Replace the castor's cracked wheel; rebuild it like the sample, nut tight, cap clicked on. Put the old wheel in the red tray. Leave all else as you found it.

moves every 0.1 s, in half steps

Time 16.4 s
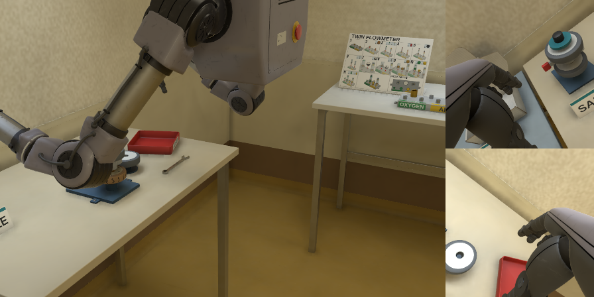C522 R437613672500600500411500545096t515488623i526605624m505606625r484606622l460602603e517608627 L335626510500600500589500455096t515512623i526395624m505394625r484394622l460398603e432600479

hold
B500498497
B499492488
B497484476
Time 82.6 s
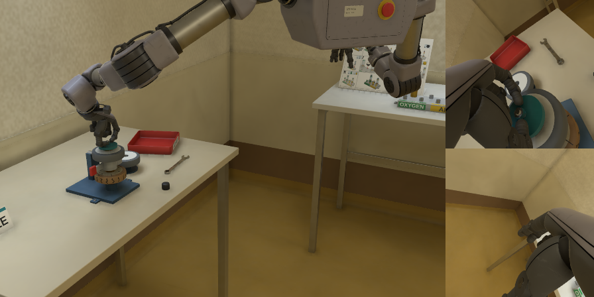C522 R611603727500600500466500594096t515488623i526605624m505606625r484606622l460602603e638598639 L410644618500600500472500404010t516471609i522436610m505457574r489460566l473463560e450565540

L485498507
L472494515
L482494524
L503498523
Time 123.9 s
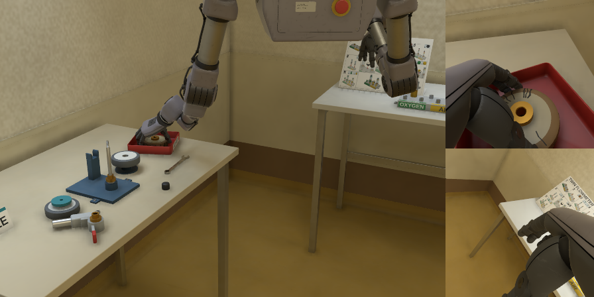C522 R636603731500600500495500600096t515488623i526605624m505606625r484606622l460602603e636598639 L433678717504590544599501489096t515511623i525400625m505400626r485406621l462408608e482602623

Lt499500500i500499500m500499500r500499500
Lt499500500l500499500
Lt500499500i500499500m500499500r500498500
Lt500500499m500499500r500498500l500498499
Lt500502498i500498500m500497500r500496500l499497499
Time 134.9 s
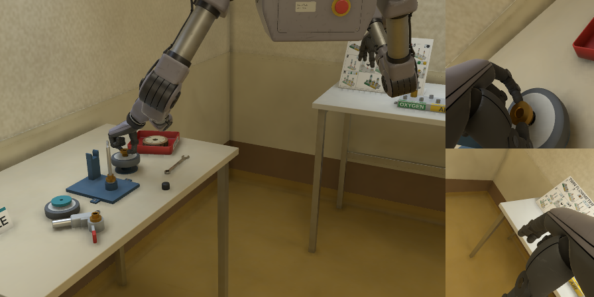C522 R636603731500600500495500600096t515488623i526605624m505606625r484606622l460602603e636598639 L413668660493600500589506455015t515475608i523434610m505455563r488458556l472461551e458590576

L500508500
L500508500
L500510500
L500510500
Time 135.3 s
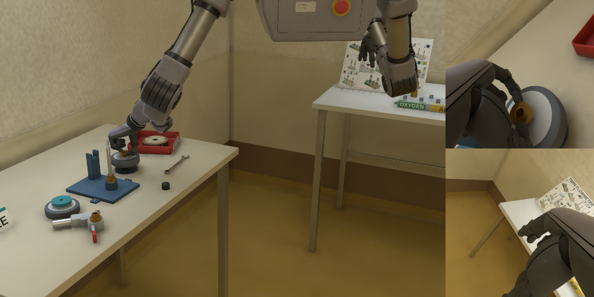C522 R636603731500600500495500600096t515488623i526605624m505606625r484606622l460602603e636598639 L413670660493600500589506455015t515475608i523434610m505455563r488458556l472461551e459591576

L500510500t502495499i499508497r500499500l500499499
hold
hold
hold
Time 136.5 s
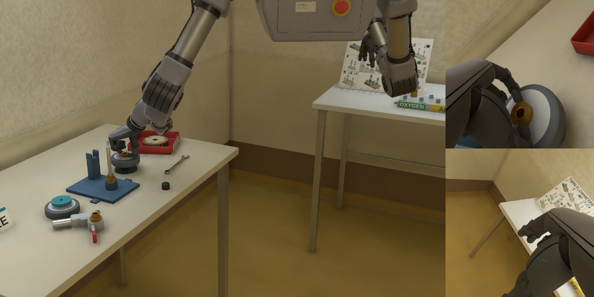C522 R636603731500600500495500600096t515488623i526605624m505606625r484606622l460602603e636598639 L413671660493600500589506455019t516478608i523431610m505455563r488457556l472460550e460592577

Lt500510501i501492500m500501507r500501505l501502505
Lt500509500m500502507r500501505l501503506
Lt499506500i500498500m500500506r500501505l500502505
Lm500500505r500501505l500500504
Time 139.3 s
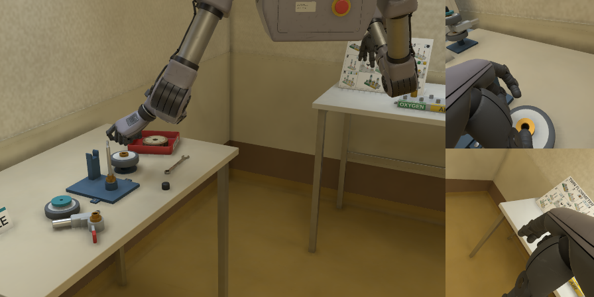C522 R636603731500600500495500600096t515488623i526605624m505606625r484606622l460602603e636598639 L414658661478588541588500547030t515484609i524422610m505457575r489460566l473463559e465594576

Lt499533511i504459501m500451539r499476541l499493529
Lt500543499i505453492m500427530r495429543l492458544
Lt501538488m500430509r492412521l483416519
Lt501522487i502484492m500458494r494437499l484423496
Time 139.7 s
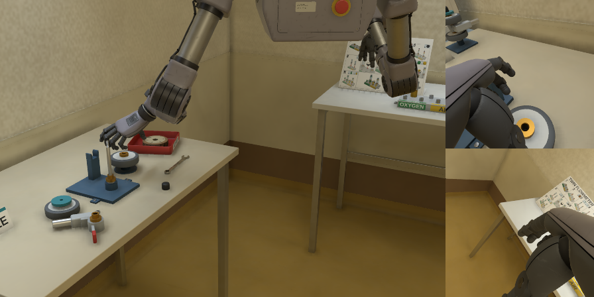C522 R636603731500600500495500600096t515488623i526605624m505606625r484606622l460602603e636598639 L414658661478588541588500547096t515529615i529372607m505388614r484399615l466423606e465594576

Lm500480492r497469488
Lt500503496m500490494r499489493
Ll499495494
Ll499496495
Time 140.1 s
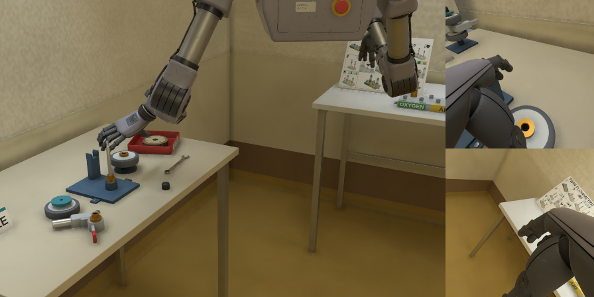C522 R636603731500600500495500600096t515488623i526605624m505606625r484606622l460602603e636598639 L414657661478588541588500547096t515538607i529368604m505367605r481368602l456378585e465594576

L499510501t500499501i500503503m500504504r500504504l500502502
L496526502t500494504i499507507m500508508r501508508l501506508
L494540503t500492507i499510509m500511510r501511510l502508510
L494546503t500489509i499511509m500511509r501511509l502508509
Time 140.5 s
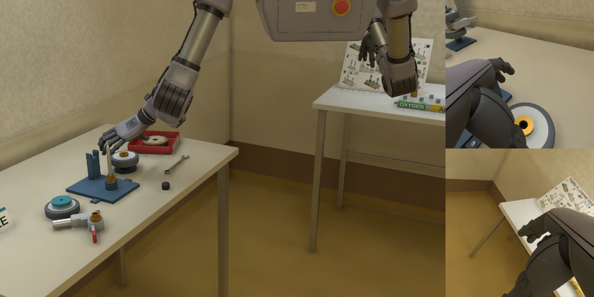C522 R636603731500600500495500600096t515488623i526605624m505606625r484606622l460602603e636598639 L414662661478588541588500547096t515533610i528374611m505374612r482375609l457381590e467596578

L497544503t500490508i499508507m500505504r501505504l501504504
L499538501t500495504i500503502m500501501r501505503l501504504
L499534499t500503499i500501501m500501501r500502501l500501501
L500528500t500500499i500503502m500504503r500503502l501502502
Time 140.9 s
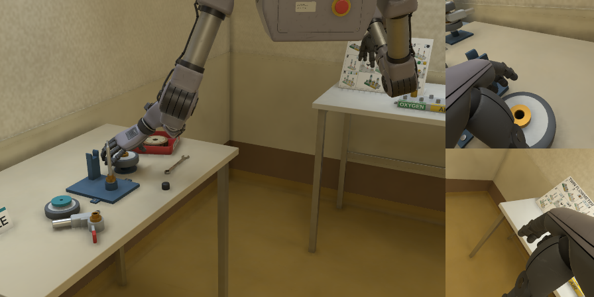C522 R636603731500600500495500600096t515488623i526605624m505606625r484606622l460602603e636598639 L413670662478588541588500547096t515525617i527381616m505379617r483382614l458387595e470598582

L501520499t500498500
hold
hold
Lt500502499i500501500m500501500
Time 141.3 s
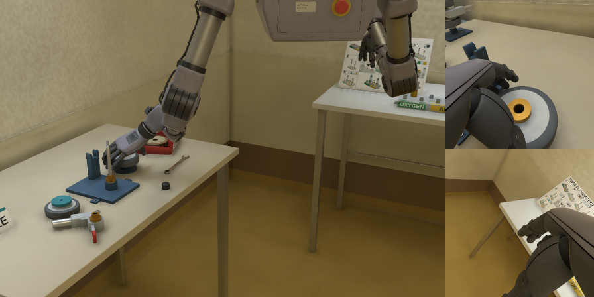C522 R636603731500600500495500600096t515488623i526605624m505606625r484606622l460602603e636598639 L413673661478588541588500547096t515523617i527384619m505383619r483384616l458388597e471599583

Lt500499500
Lt500496502i499505503m500504503r500503502l501503502
Lt500492504i499508505m500507505r501507504l501506505
Lt500490505i499510506m500510505r501510506l502509506
Lt500492504i499511504m500511503r501511504l502509506
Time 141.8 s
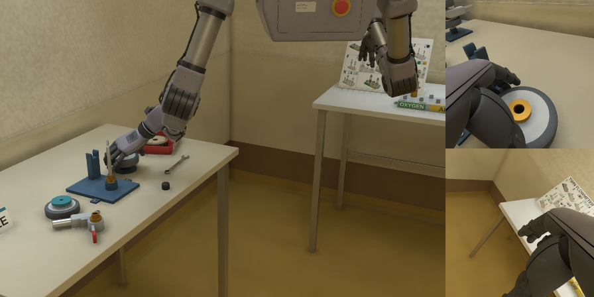C522 R636603731500600500495500600096t515488623i526605624m505606625r484606622l460602603e636598639 L413673661478588541588500547096t515517621i526392623m505390624r483390620l459394601e471599583

Lt500496502i499510503m500511502r501511502l502509505
Li500498499m500503500r500504500l501503502
Lm500504500r500504500
Lt500488503i499507502m500502500r500505500l500501501
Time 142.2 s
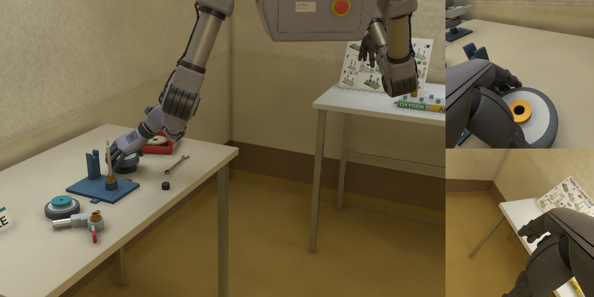C522 R636603731500600500495500600096t515488623i526605624m505606625r484606622l460602603e636598639 L413673661478588541588500547096t515514622i526396624m505398625r484399621l461401605e471599583

Lt500477505i499516504m500506501l501505502
Lt500468505i498521504m500509501
L500496500i499518503m500511501r500505501
L500490500t501469504i499520502m500514500l501502501
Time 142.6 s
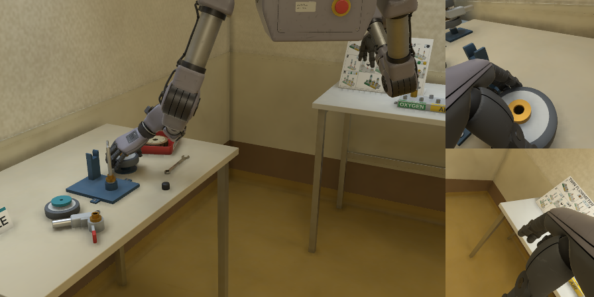C522 R636603731500600500495500600096t515488623i526605624m505606625r484606622l460602603e636598639 L413673661478588541588500547096t514510624i526398625m505398625r485402621l462406607e471599583

L499484501l501502501
L499480501
L497476500
L499470499
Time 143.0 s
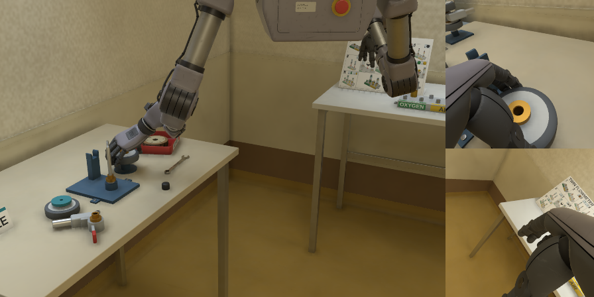C522 R636603731500600500495500600096t515488623i526605624m505606625r484606622l460602603e637598639 L413669661478588541588500547096t514510623i525401625m505399625r485403622l462408608e469598581

L500456500t503468504i499517502
L500436503500498500500
L499418504500496500500
L499402507500496500500
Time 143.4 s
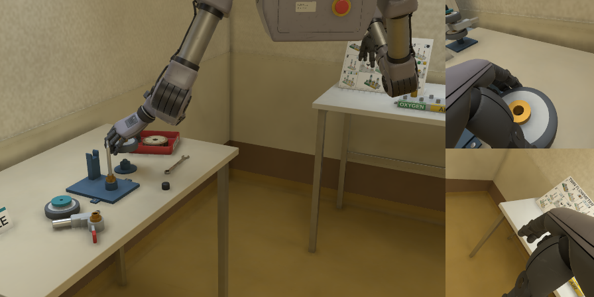C522 R636603731500600500495500600096t515488623i526605624m505606625r484606622l460602603e637598639 L413657662477588541588500548095t515510624i525400625m505399625r485403622l462408608e464594578

L499396510500496500500
L499396513500496500500
L499410516500496500500
L498430517
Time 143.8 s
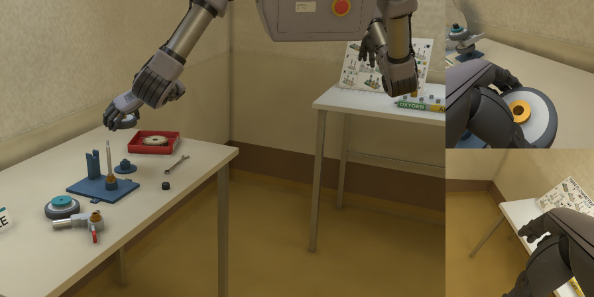C522 R636603731500600500495500600096t515488623i526605624m505606625r484606622l460602603e637598639 L413637664476588540586500551095t515510624i525400625m505399625r485403622l462408608e453586576

L497454514
L499478507
hold
hold
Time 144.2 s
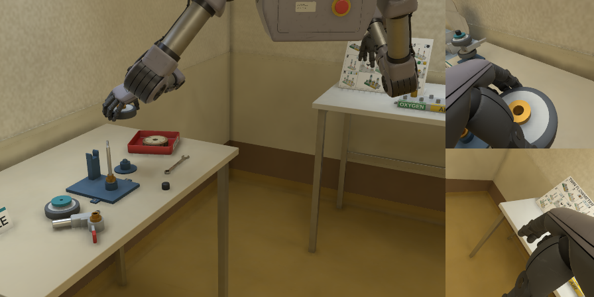C522 R636603731500600500495500600096t515488623i526605624m505606625r484606622l460602603e637598639 L413631666476588540586500551095t515510624i525400625m505399625r485403622l462408608e449584578

hold
B497499505
B490494518
B480488536
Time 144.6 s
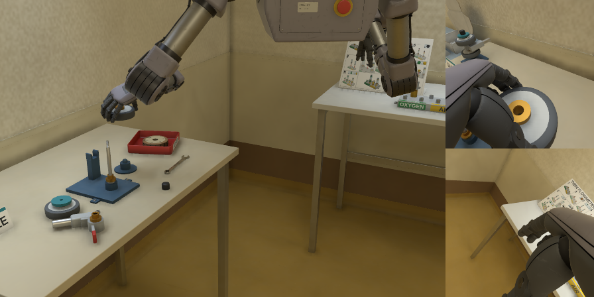C522 R633603731500600500491500600096t515488623i526605624m505606625r484606622l460602603e637598639 L412630659475588540584500554095t515510624i525400625m505399625r485404622l462408608e450584574

B471482552
B465478563
Lt503469504i499517502r499504500 B464477565
B466479561
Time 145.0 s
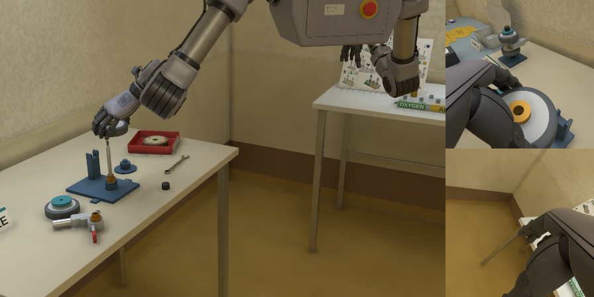C522 R618603729500600500474500597096t515488623i526605624m505606625r484606622l460602603e638598639 L414631619468588534574500568095t515510624i525401625m505399625r485404622l462408608e465584544

B472483550
B481488534
B492494516
hold
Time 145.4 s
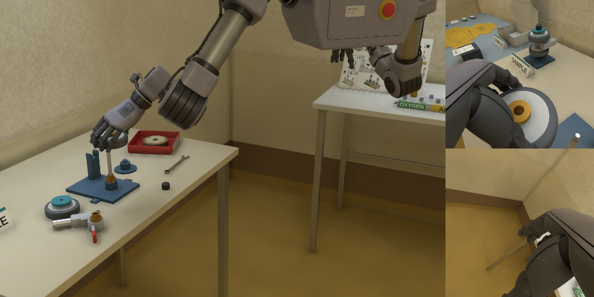C522 R612604726500600500466500594096t515488623i526605624m505606625r484606622l460602603e638598639 L417631599465588532568500574095t516510624i525401625m505399625r485404622l462408608e477584526

hold
hold
Lt501469504i500516502r499504501
hold
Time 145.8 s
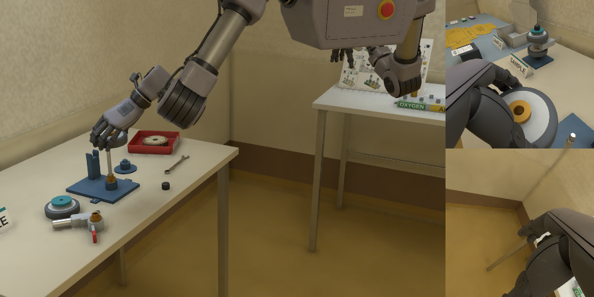C522 R612603727500600500466500594096t515488623i526605624m505606625r484606622l460602603e639598639 L417631601465588532568500574095t516510624i525400625m505399625r485404622l462408608e476584527

Li500516502r499504501
Lt501470504i500516502r499503500
Li500516502r499503500
Li500516502r499503500
Lt501470504i500516502r499504500
L497500506i500516502r499504500
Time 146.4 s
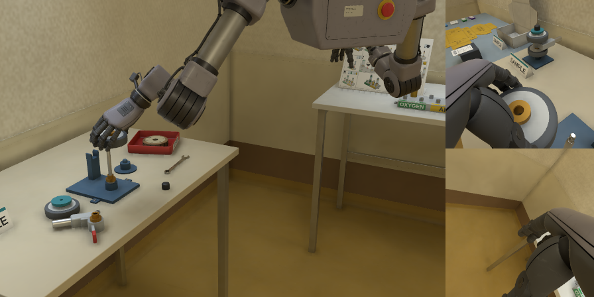C522 R612603727500600500466500594096t515488623i526605624m505606625r484606622l460602603e639598639 L417631601465588532568500574095t515510624i525401625m505399625r485404622l462408608e476584527

L492502520i500516502r499504500
L489502531499500499500i500516502r499504501
L489502534i500516502r499505501
L488502533497500497500i500516502r499504501
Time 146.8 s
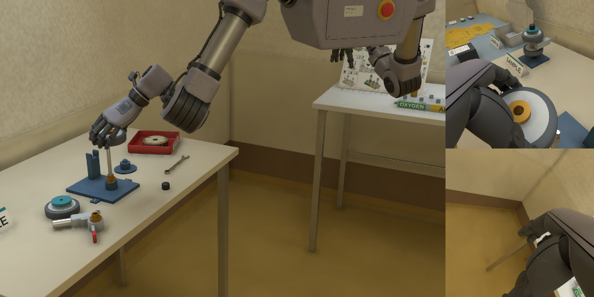C522 R612603727500600500466500594096t515488623i526605624m505606625r484606622l460602603e639598639 L415632607466589531568500574095t515510624i525401625m505399625r485404622l462408608e478589534

L487504531496500499500i500516502r499503500
L485504533i500516502r499503500
L488504533499500499500i500516502r499503500
L488504533499500499500i500516502r499504500
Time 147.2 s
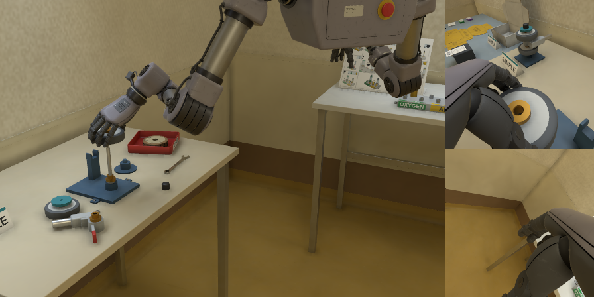C522 R612603727500600500466500594096t515488623i526605624m505606625r484606622l460602603e638598639 L412633613467590529568501574095t515510624i525401625m505399625r485403622l462408608e480594543

L487506531499500499500i500516502r499504500
L491508527i500516502r499504501
L493508519i500516502r499504501
L496510510i500516502r499504501
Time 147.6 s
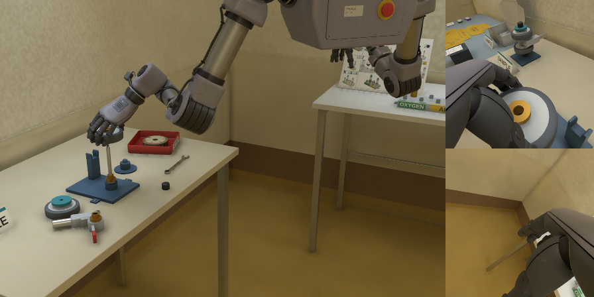C522 R612603727500600500466500594096t515488623i526605624m505606625r484606622l460602603e638598639 L410635618468590529568501573095t515510624i525401625m505399625r485404622l462408608e482596551

L499514501t501471504i500516502r499503500
L500518500i500516502m499513501r499503500
L500520500i500516502r499503500
L500522500i500516502r499504500
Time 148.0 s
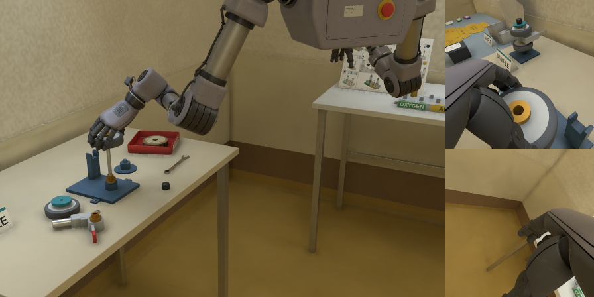C522 R612603727500600500466500594096t515488623i526605624m505606625r484606622l460602603e639598639 L410639618468590529568501574095t515510624i525401625m505399626r485403622l462408608e483598552

L500522500i500516502r499504500
L500522500i500516502m499513500r499504500
L500522500i500516502m499513500r499504501
L500524500i500516502m499513500r499504501
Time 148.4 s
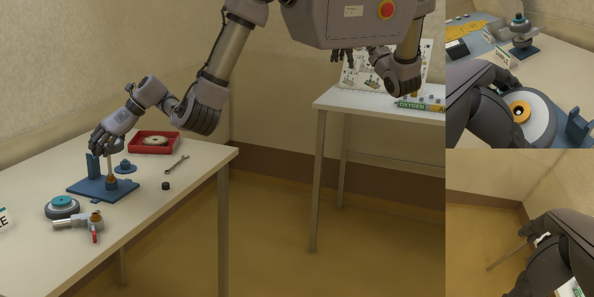C522 R612603727500600500466500594096t515488623i526605624m505606625r484606622l460602603e639598639 L410644618468590529568501574095t515510624i525401625m505399625r485404622l462408608e485599553

L500528500i501516502m499513500r499504501
L500538500i501516502m499513500r499503500
L500548500i501516502m499513500r499503500
L500556497i501516502m499513500r499503500
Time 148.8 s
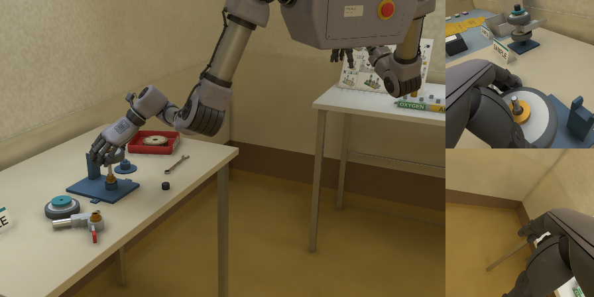C522 R612603727500600500466500594096t515488623i526605624m505606625r484606622l460602603e639598639 L410653618468590529568501574095t515510624i525401625m505399625r485404622l462408608e488600556

L501556499i501516502m499513500r499504500
L500552500i501516502m499513500r499504500
L499544501i501516502m499513500r499504500
L500532500i501516502m499513500r499504501
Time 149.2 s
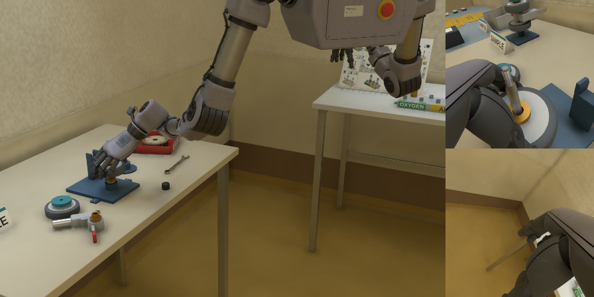C522 R612603727500600500466500594096t515488623i526605624m505606625r484606622l460602603e639598639 L410663618468590529568501574095t515510624i525401625m505399625r485404622l462408608e490601560

L501524499i501516502m499513500r499504501
L500518500i501516502m499513500r499504501
L500518500i501516502m499513500r498503500
L500514500i501516502m499513500r498503500
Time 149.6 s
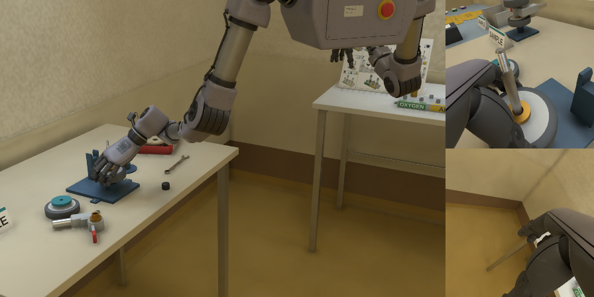C522 R612603727500600500466500594096t515488623i526605624m505606625r484606622l460602603e639598639 L410668618468590529568501574095t515510624i525401625m505399625r485404622l462408608e491602562

Li501516502m499513500r498503500
Li501516502m499513500r498504500
Li501516502m499513500r498504500
Li501516502m499513500r498504501
Li501516502m499513500r498504501
Lt501472504i501516502m499513500r498504501
Lt501473504i501515502m499513500r498503500l500501501
L500502500t501487503i501507501m500506500r499501500l500500501
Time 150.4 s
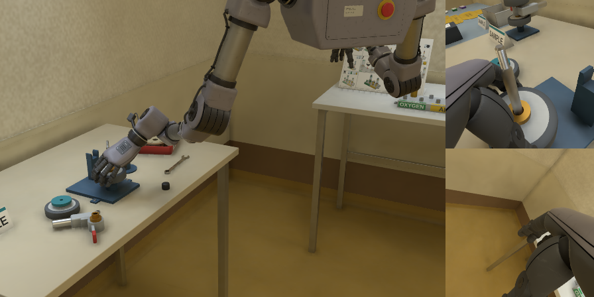C522 R612603727500600500466500594096t515488623i526605624m505606625r484606622l460602603e639598639 L410668618468590529568501574095t515510624i525401625m505399625r485404622l462408608e491602562

Lt499500500i500500501m500499500r500499500
Lt500501500i500499500l500499500
Lr500499500
Lt500500499i500501500m500499500r500499500l500498499
Lt500500499i500499500r500498500l500498499
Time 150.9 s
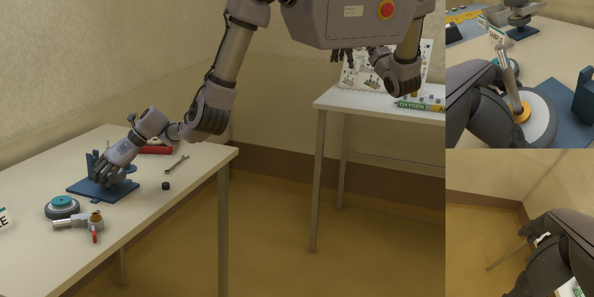C522 R612603727500600500466500594096t515488623i526605624m505606625r484606622l460602603e639598639 L410668618468590529568501574096t516513623i526398625m505397625r485402622l462407608e491602562

Lt499506497i500495500m500494499r499494500l499495498
Lt499508496i501490497m500491497r499488498l499493497
Li501491496r499488496l499494497
Lt500502499i501495498l499495497
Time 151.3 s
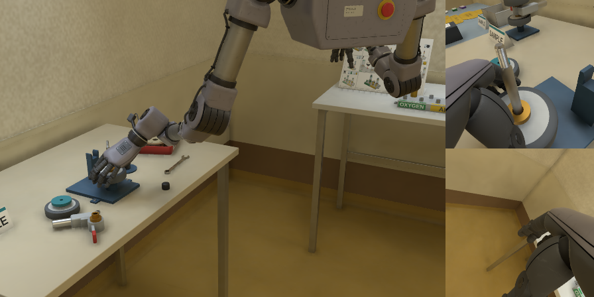C522 R612603727500600500466500594096t515488623i526605624m505606625r484606622l460602603e639598639 L410668618468590529568501574096t515520619i526389622m505389623r484391620l461400605e491602562

Li500499499l499494496
Lt500498501
L500492500
L500482500
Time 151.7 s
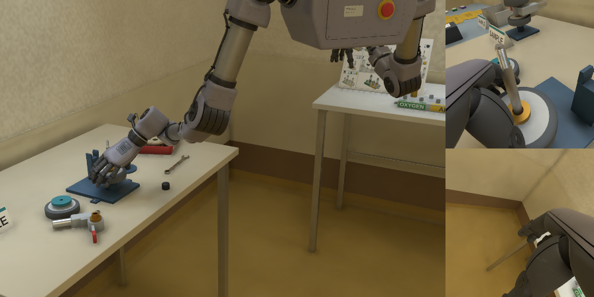C522 R612603727500600500466500594096t515488623i526605624m505606625r484606622l460602603e639598639 L410668618468590529568501574096t515518620i527389621m505388622r483388618l460398603e491602562

L500468500l499496497
L499460499
L499456499
L498458493499500499500
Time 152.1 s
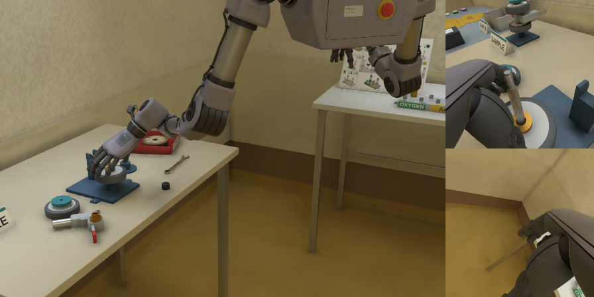C522 R612603727500600500466500594096t515488623i526605624m505606625r484606622l460602603e639598639 L410661618468590529568501574096t515518620i527389621m505388622r483388618l460397603e490601558

L501464476497502497500
L500476453494506494500
L500488425490514490500
L499498402484520485500
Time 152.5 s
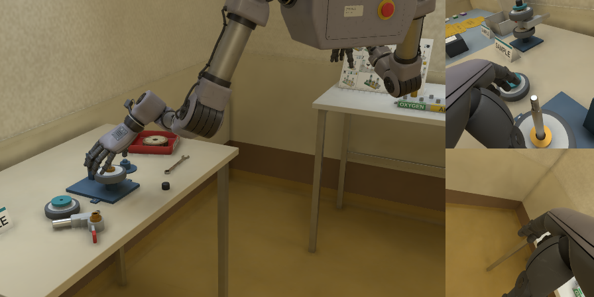C522 R612603727500600500466500594096t515488623i526605624m505606625r484606622l460602603e639598639 L410655609473593526571501570096t515518620i527389621m505388622r483388618l460397603e486597546

L498506390480524481500
L498514387477528481500
L499520385474530481500l499496498
L502526385474528481500
